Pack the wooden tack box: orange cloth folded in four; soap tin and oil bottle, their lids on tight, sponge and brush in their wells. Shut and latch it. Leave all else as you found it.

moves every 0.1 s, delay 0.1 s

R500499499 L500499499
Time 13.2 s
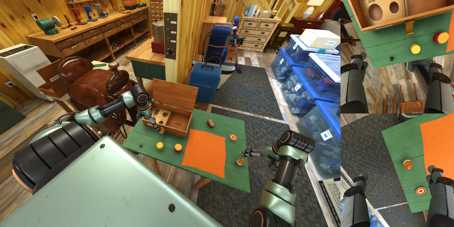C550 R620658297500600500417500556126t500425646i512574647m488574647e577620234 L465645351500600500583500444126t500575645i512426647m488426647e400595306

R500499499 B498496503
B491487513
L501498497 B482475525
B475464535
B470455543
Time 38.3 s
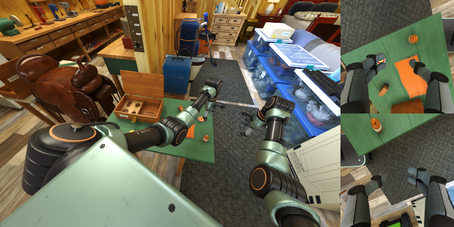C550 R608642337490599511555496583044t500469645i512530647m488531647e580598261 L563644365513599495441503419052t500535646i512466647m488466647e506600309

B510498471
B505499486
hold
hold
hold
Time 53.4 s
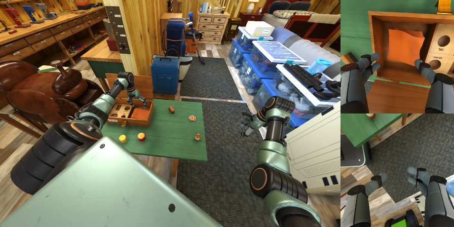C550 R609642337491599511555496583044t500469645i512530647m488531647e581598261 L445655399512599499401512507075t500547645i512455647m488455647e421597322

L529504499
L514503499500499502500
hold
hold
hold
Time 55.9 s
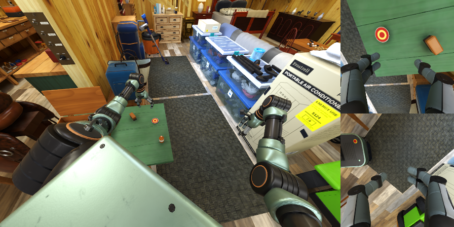C550 R608642341491599511555496583044t500469645i512530647m488531647e582597267 L455657402508600499400508505075t500547645i512455647m488454647e434603329

R506505505 L504503505
hold
R500501505
hold
R503502502 L503502501
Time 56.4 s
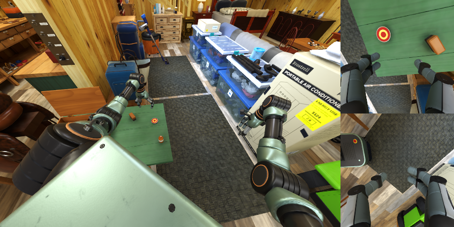C550 R608642341491599511555496583044t500469645i512530647m488531647e581596267 L454657402508600499400508505075t500547645i512455647m488454647e433603329

L508506498500500501500
L513510493
L518515487500498502500
L523520482500498503500
L525522480500498503500
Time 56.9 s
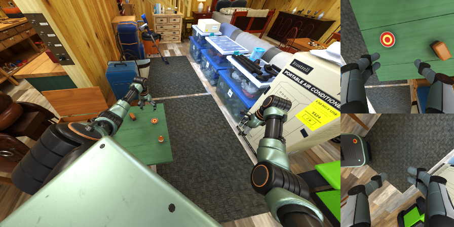C550 R608642341491599511555496583044t500469645i512530647m488531647e581596267 L461661397506600499400506504075t500547645i512455647m488454647e434607326

L525521481501498503500
L520517486
L514512491500499501500
L507506497
hold
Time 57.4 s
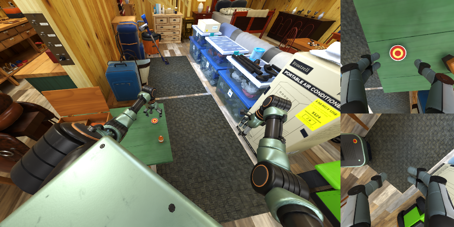C550 R608642341491599511555496583044t500469645i512530647m488531647e580596267 L470669388502600500400502502075t500547645i512455647m488454647e439615319

L501502502
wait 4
L501502503
hold
L501502503
hold
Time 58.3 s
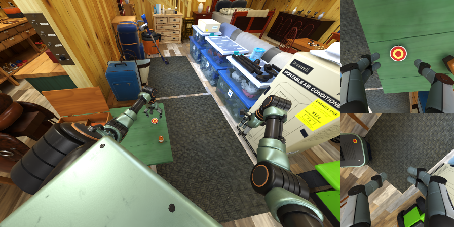C550 R608642341491599511555496583044t500469645i512530647m488531647e580596267 L470670388502600500400502502075t500547645i512455647m488454647e439615319

hold
L501510503
L500519504500500501500
L500527505
L500531505
L500528504
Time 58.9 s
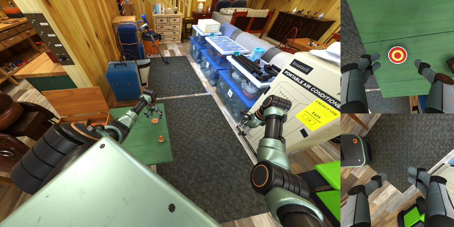C550 R608642341491599511555496583044t500469645i512530647m488531647e580596267 L470676389501600499400501502075t500547645i512455647m488454647e442616319

L500521503
L500515502
L500510502
L501506502
hold
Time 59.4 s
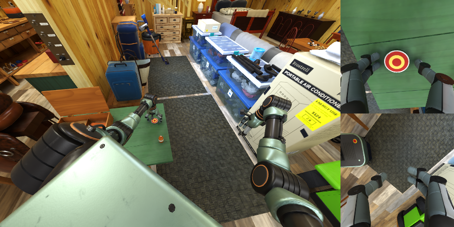C550 R608642341491599511555496583044t500469645i512530647m488531647e580596267 L470686390501600500400501502075t500547645i512455647m488455647e445616319

R502503504
Lt500500501
Lt500495500i500504500m500504500
Lt500488500i500512500m500512500
hold
Lt500488500i500512500m500512500
